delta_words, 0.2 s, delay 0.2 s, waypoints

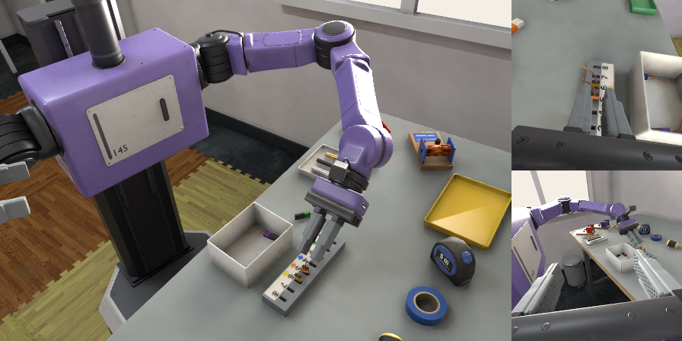R -394 414 477, 90 13 41, 42 -9 -90, 94. L 52 591 472, -53 55 -65, -75 7 66, 17. Camera 1452, -5 65 76, 100 7 0

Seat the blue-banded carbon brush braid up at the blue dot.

R left 1 down 1 tipaway 0 L left 27 up 33 away 11 cw 15 tipright 36
